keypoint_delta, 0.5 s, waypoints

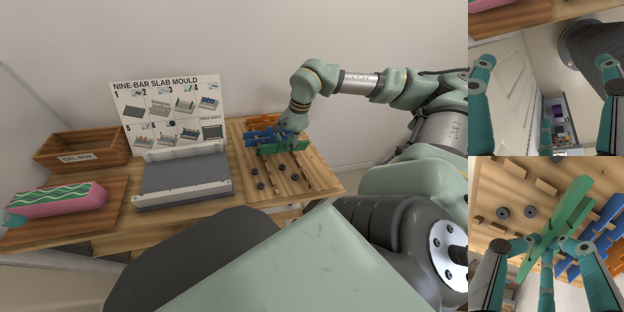R 194 422 413, -1 100 0, -14 0 99, 7, tips 0 -17 146, 7 6 144, -7 6 143. L -404 242 36, 0 100 0, 88 0 47, 142, tips 0 82 147, 71 -41 147, -71 -41 147. Base. Head -28 50. Camera 542, 0 77 64, 100 0 0

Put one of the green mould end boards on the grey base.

R439465489489501506506501490t500516492i489492492m511492492 L499500500 B500500500
